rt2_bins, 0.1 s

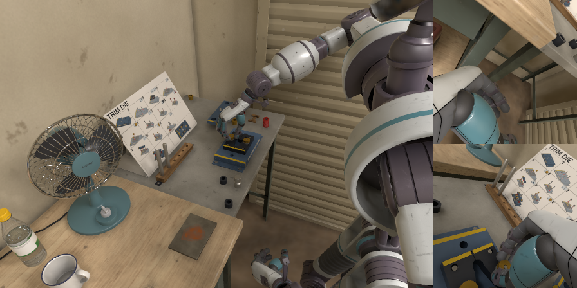R 490 -392 934, 0 1 -100, 88 47 1, 16, tips 28 40 153, 33 75 154, 8 76 154. L 221 25 778, -20 -90 -39, -87 -2 49, 40, tips 21 -27 153, 30 -88 155, 6 -88 154. Base. Camera 211 596 1695, 26 -74 -62, -95 -31 -4

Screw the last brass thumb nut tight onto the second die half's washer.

0 128 128 128 128 127 134 218 128 127 128 128 128 128 127 129 128 128 128 128 128 128 128 168 128 128 128 128 128 128 128 128 128 128 128 128
